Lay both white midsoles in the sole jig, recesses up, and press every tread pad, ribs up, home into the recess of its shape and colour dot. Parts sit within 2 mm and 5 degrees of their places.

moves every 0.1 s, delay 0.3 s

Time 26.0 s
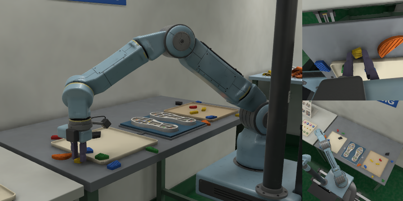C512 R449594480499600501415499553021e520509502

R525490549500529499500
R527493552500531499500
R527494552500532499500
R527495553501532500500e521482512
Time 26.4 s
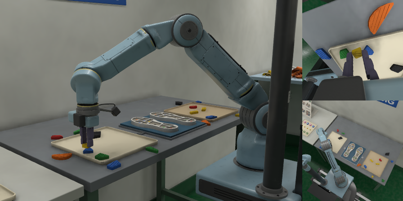C512 R455586491499600500430499571021e527499508

R527496553501532500500e520484511
R527496552500531499500e518486513
R526496553500531499500
R527497553501531499500
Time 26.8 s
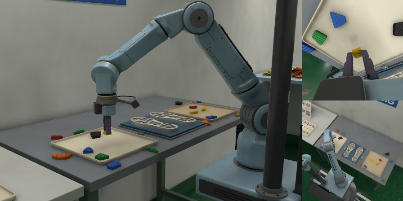C512 R467584513499600500471499596021e537490515

R527498553501532500500
R526499551501531500500
R525499549500529499500
R523501543500526499500
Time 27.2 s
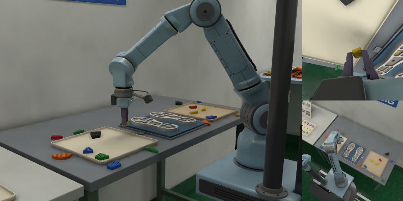C512 R479582536500600501518499598021e544485521

R518503535501522500500
R511506521501513500500
R505508510500505500500
R502506503500502500500
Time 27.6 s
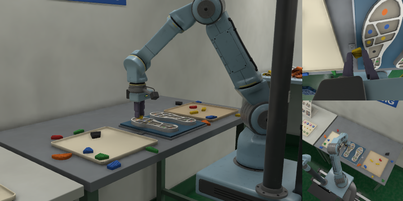C512 R491582559500600501562499579021e548482528

hold
hold
R499500500
hold
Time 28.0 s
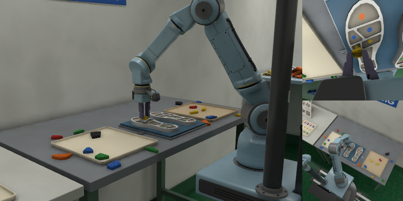C512 R493585563500600501568499573021e547483529

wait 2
R500504500
R500508501
R500509501
R500507500
R500505500
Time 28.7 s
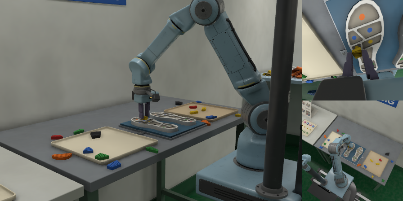C512 R493585563500600501568499573021e547483529

R500505500
R500505500
R500507499
hold
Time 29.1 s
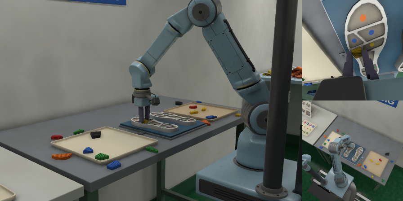C512 R493588564500600501568499573021e545484529

hold
hold
hold
R499502500500499500515
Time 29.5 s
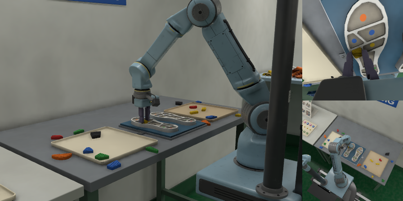C512 R493590563500600501568499573021e544485529

R498500499500499500507
hold
hold
hold
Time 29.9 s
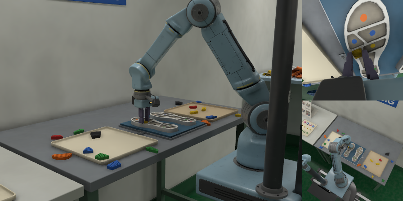C512 R493590563500600501568499573021e544485530

hold
hold
hold
R498492500
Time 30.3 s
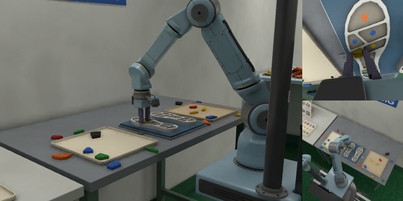C512 R493590563500600501568499573027e544485529

R492485498500499500500
R475484494500495500500
R457489489500491500525
R444494486500488500500e470520494
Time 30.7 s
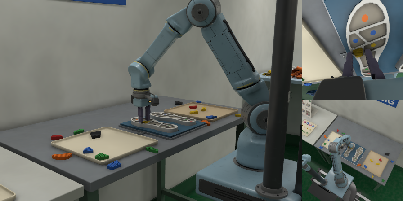C512 R492587563500600501568499574028e545484529

R438496485500486500500e464526495
R436499484500486500500e462531498
R436502484499487501500e461535500
R439505485499487501500
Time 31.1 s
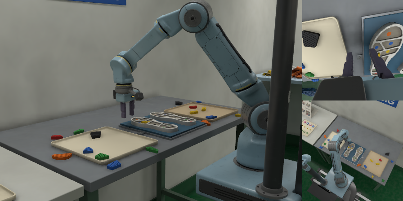C512 R472583558500600501556499583044e538489527

R442507486500488501500
R450510488500489501500
R458513490500491501500
R472515494499494501500
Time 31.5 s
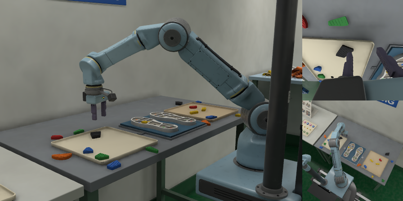C512 R445584552500600501539499592053e521504527

R487514498
R497508500
R499504500
hold
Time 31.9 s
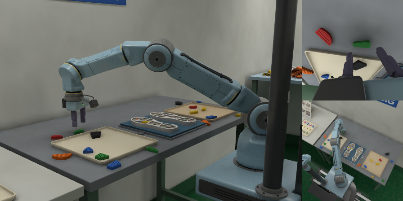C512 R430589548500600500528500596053e508521529

hold
R500506500
R500512500
R500513501
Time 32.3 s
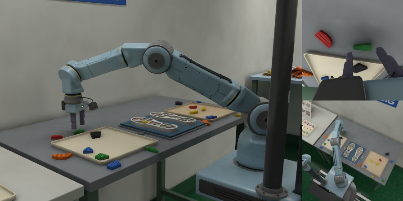C512 R430591548499600500528500596053e508522529

R501508501501500500484
R501504501
R500501501500500500500
hold
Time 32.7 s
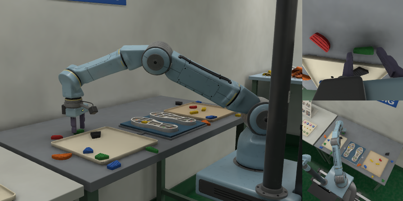C512 R430595548499600500528500596053e507523529

R500500501
hold
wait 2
R505494502500502500500
R511487504500506500500
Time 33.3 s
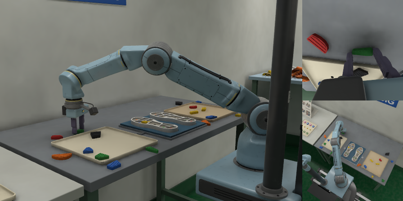C512 R430596549499600501528500596045e507524529

R525484508500513500500
R539486512500521500500
R551486516500526500500
R556488518500529499500
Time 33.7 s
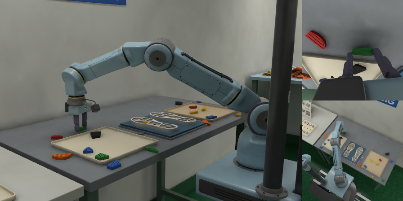C512 R433592550499600501534500594045e509520529

R558490519500531499500
R559491519500531499500
R560492519500531499500e532472493
R560494519500531499500
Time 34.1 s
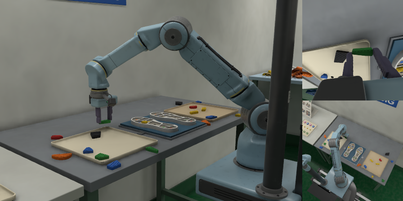C512 R455587557499600501568500573045e522503527

R559495519500531499500
R559495520500532499500
R559496519500532499500
R559497519500531499500
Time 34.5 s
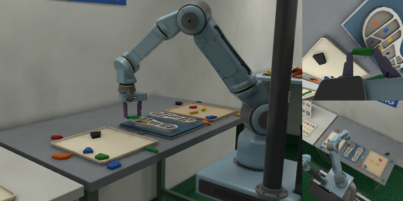C512 R481584565499600501594500534045e536490525

R557497519500530499500
R555498518500529499500
R549501516500526499500
R540503513500521500500
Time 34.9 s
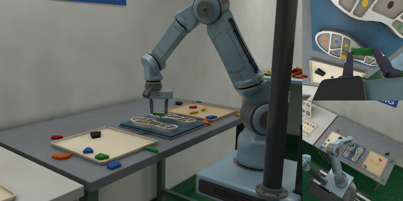C512 R507582573500600501599500488045e550482526

R524506508500513500500
R511508504500506499500
R503506502500502499500
hold
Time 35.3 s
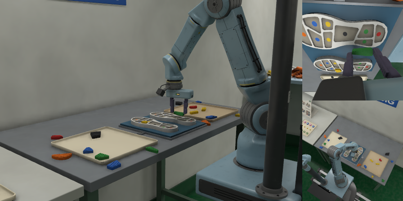C512 R526583579500600500589500455045e560477528

hold
hold
hold
R500500500
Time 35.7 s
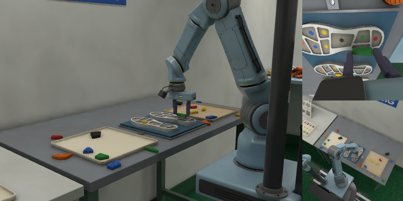C512 R528585580500600500588500452045e559478529

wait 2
R500504500
R500508500
R500508500
R500506500
R500505499
R500505499
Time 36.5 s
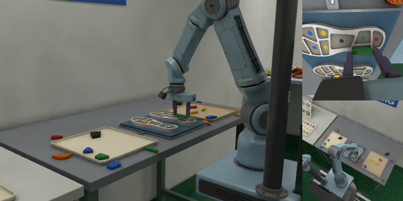C512 R528587579500600500588500452045e557479529

R500505500
R500505500
R500504500
hold
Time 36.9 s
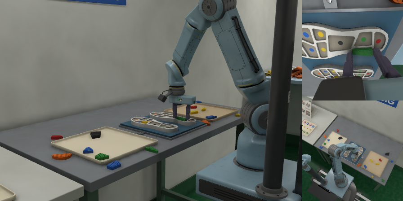C512 R528589579500600500588500452045e555479530

hold
R499502501500500500515
R499500501500500500507
hold
hold
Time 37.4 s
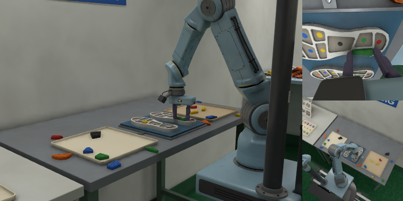C512 R528590579501600500588499452045e555479530

hold
hold
hold
R502492501e505497496
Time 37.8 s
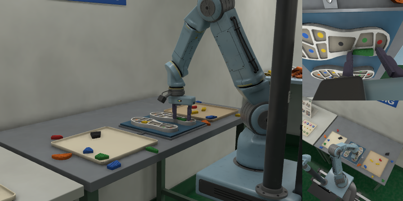C512 R528590580501600500588499452052e554480530

R507484504500497500500
R523484512500490500500
R540489522500483500477
R553494529500477501500
R558497531500474500500
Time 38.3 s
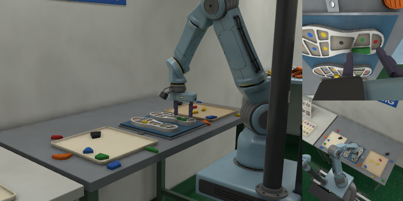C512 R532585582501600500591499458052e560477530

R559498532500474500500
R558500532500475500500
R556502531501476500500
R554503529501476500500
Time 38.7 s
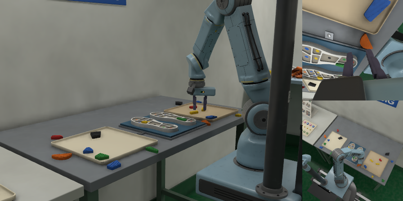C512 R553583593500600500599500488029e570475537

R553503529501477499500
R551505528500478499500
R547508526500479500500
R543511524501481500500
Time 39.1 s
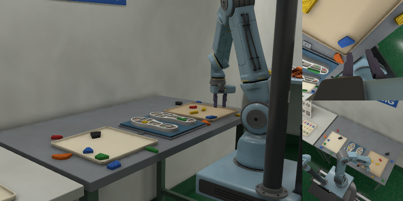C512 R580584607500600501596500528029e577475549

R534512519501485500500
R520513511500492499500
R508512504500497499500
R501507501
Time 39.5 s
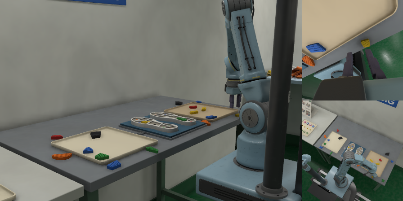C512 R598588617500600500584500554029e580479562

hold
hold
R500506500e496503505
R500512499e495505509
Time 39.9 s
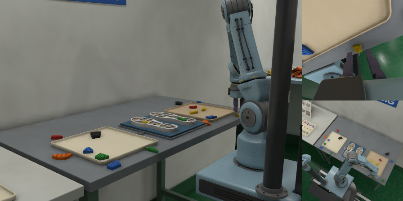C512 R600591618501600500583499556029e580480566

R499513500
R500508500500500500485
R501504501
R502501501
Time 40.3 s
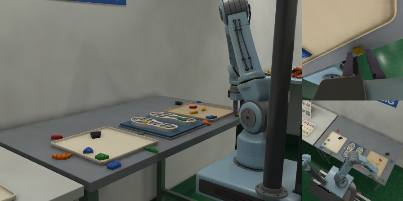C512 R600594618501600500583499556029e579481568

hold
hold
hold
R496492499500500500490
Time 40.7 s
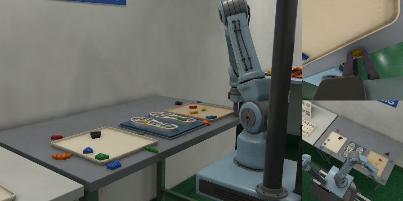C512 R601596618501600500583499556022e578482570

R490485497
R474482493
R457484488500499500500
R444486484500498500500
R438488482
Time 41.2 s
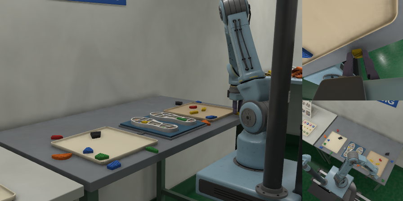C512 R599593618501600500583499556021e578481567

R435490482500499500500
R435491482500498500500
R435492481
R435494482499499501500e479503485
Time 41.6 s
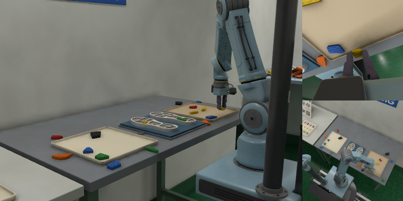C512 R576586612501600501582499557021e573477554

R435496482499498501500
R438498483
R446500485500499500500
R456503488500499500500
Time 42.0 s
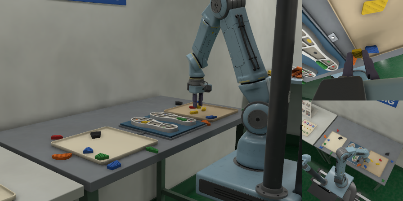C512 R548583604501600501581499559021e566477546

R473506492
R488508496
R496506499
hold
